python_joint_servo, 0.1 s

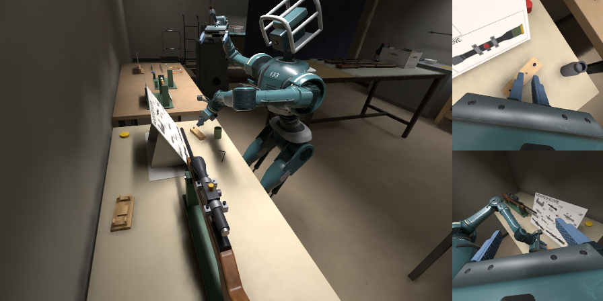R joints 75 83 -24 121 -47 66 -4, 343 -219 472, 46 81 -36, 85 -52 -8, 110. L joints 95 9 -110 106 -125 54 70, 436 -103 73, 42 -39 -82, -68 -73 0, 18. Torso joints 331. Base. Camera 699 972 629, -31 -77 -55, -94 33 7
right.servo_j([1.316, 1.454, -0.416, 2.109, -0.824, 1.145, -0.067])
right.gripper.move(0.110)
left.servo_j([1.650, 0.162, -1.914, 1.848, -2.188, 0.935, 1.220])
left.gripper.move(0.018)
torso.move(0.331)
base.move(0.000, 0.000, 0.000)

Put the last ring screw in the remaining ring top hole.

right.servo_j([1.317, 1.453, -0.416, 2.109, -0.825, 1.144, -0.066])
left.servo_j([1.629, 0.117, -1.910, 1.811, -2.196, 0.935, 1.217])
